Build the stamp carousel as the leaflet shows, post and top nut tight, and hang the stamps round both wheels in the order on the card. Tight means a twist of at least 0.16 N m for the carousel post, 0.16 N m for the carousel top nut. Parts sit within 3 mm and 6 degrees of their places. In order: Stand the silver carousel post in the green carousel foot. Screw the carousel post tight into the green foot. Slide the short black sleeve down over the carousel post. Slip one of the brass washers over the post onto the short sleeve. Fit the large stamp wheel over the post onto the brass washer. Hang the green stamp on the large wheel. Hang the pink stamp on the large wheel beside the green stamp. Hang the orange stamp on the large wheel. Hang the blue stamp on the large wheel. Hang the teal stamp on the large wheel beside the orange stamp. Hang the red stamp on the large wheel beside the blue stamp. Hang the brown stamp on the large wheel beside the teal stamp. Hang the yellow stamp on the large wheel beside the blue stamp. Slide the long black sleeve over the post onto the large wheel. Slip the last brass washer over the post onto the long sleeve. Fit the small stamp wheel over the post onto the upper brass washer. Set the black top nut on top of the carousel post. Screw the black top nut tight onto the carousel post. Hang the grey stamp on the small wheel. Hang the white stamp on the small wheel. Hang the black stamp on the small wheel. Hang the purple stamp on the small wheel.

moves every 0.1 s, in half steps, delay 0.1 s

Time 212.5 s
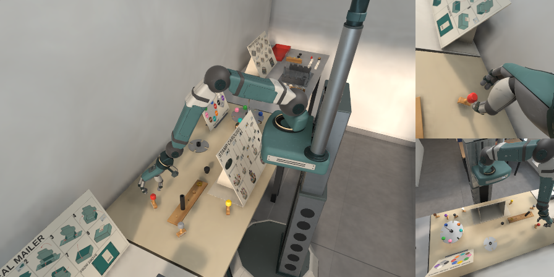C537 R438758493500600500402500483044t515517624i524576625m507576625e509629509

hold
R500506500
R500514500
R500528500
R500536500
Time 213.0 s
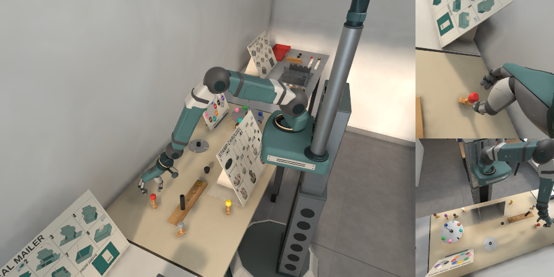C537 R438761493500600500402500483044t515517624i524576625m507576625e508631509

R498538500
R498534500t500505500i500495500m500495500
R500524500
R500514500i500495500m500495500
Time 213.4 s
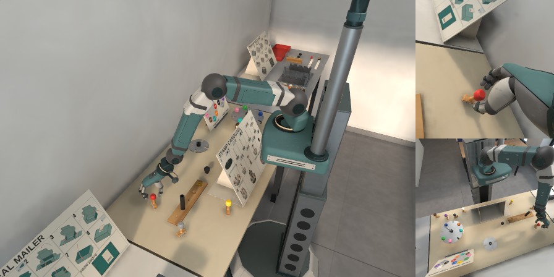C537 R438767493500600500402500483037t515521624i524573625m507572625e506637509

Rt500503500i500496500m500495500
Rt500503500i500496500m500495500
Ri500496500m500495500
Rt500503500i500496500m500495500
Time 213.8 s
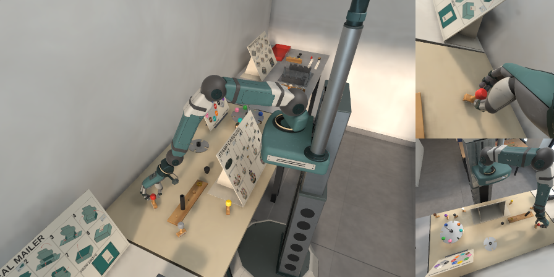C537 R438768493500600500402500483028t515524624i524568625m507566625e506638509

Rt500503500i500495500m500495500
Rt500503500i500495500m500495500
Rt500499500i500495500m499500500
Ri500495500
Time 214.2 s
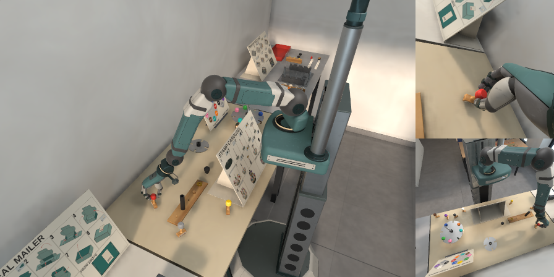C537 R438768493500600500402500483023t515524624i524562625m506563626e506638509

Rt500499500i500495500m500501499
Rt501503500i499500500m500498499
Rt501508499i499499499m500496499
Rt501507499i499500499
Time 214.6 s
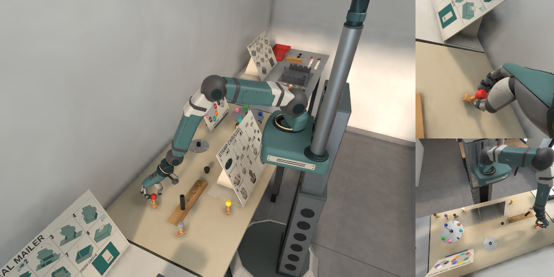C537 R438768493500600500402500483022t515525624i524561626m506563625e506638509

Ri500498499
Rt500506499i500497499m500496499
Rt500507499m500495499
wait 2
R500494500
R500484500
